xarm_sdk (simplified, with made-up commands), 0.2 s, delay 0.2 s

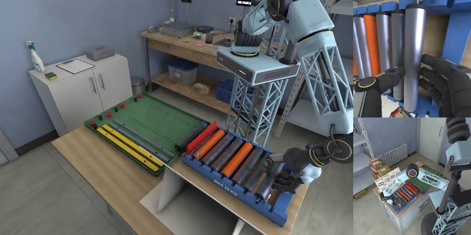R 335 619 75, 18 -43 -89, -42 78 -46, 29, tips 0 -26 175, 30 26 177, 0 26 177, -30 26 178. Base. Camera 860 930 715, -30 -74 -60, -93 38 0
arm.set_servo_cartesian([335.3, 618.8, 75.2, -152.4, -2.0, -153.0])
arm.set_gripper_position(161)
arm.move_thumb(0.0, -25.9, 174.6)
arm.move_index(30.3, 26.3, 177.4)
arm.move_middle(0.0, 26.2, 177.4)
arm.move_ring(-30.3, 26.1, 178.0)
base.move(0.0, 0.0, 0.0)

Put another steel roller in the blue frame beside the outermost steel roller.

arm.set_servo_cartesian([332.6, 618.4, 64.1, -152.5, 0.1, -152.7])
arm.set_gripper_position(77)
arm.move_thumb(0.0, -2.3, 165.1)
arm.move_index(30.3, 12.8, 173.4)
arm.move_middle(0.0, 12.6, 173.3)
arm.move_ring(-30.3, 11.7, 173.7)
base.move(-0.1, 0.0, 0.0)
